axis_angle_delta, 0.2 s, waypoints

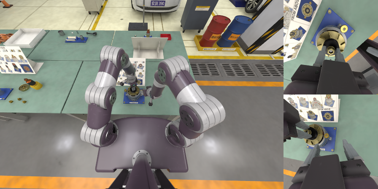R 416 -38 200, 55 22 -81, 26 -96 -9, 78. L 470 82 171, 0 0 -100, -92 -40 0, 33. Base. Head 0 62. Camera 8 1 907, 47 0 -88, 0 -100 0

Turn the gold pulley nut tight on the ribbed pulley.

right position: 1.4 6.9 -1.7; rotation: 0.27 -0.89 0.36 34.9
left position: 0.1 -0.1 -0.1; rotation: 0.00 0.01 1.00 53.6
base: 0.0 -0.1 0.0
head: -0.9 0.0
